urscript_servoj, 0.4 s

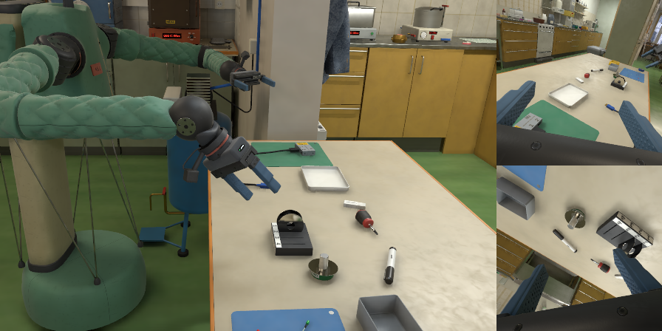R joints 56 87 -52 83 -85 51 121, 774 -858 191, 68 3 -73, -59 63 -52, 86. L joints 75 44 -81 121 10 -22 -112, 761 -53 235, 57 -82 -7, -82 -57 -2, 110. Torso joints 583. Camera 766 -1722 602, -2 92 -38, 100 3 3
servoj([0.9816, 1.5184, -0.9116, 1.4432, -1.4911, 0.8868, 2.1076]) # right
rq_move(56) # right
servoj([1.3017, 0.7709, -1.4158, 2.1033, 0.1750, -0.3770, -1.9570]) # left
rq_move(0) # left
set_torso([0.583])

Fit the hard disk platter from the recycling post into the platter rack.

servoj([1.0196, 1.3346, -0.9583, 1.1530, -1.3562, 0.8905, 2.4129]) # right
servoj([1.2999, 0.7717, -1.4143, 2.1052, 0.1730, -0.3769, -1.9568]) # left
